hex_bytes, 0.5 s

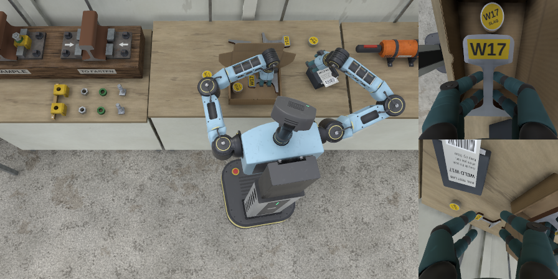R 486 1588 890, -20 89 41, -78 10 -61, 39, tips 19 -28 131, 19 28 131, -19 28 131, -19 -28 131. L 252 1670 835, -1 100 0, 1 0 100, 11, tips 19 13 130, 19 -14 131, -19 -14 131, -19 14 131. Base. Camera 1789, -1 95 30, 100 1 0

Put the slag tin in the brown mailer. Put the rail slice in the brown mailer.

800800800800800800A56800800800800800800800800800800800800804871BD9800800800FF9800800800800800800800800800800800800800800800
